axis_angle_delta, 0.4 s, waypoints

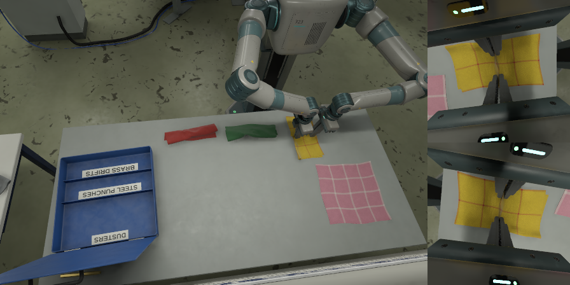R 496 -33 895, -1 14 -99, 100 6 0, 2. L 493 46 896, 1 -14 -99, -100 -5 0, 6. Base. Camera 1073 -565 2045, -45 8 -89, 11 99 4

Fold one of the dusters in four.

right position: 0.0 0.0 -0.2; rotation: -0.17 0.83 -0.53 0.4; gripper: 0.0
left rotation: -0.19 0.98 -0.01 0.3; gripper: 0.7
base: 0.0 -0.1 0.0
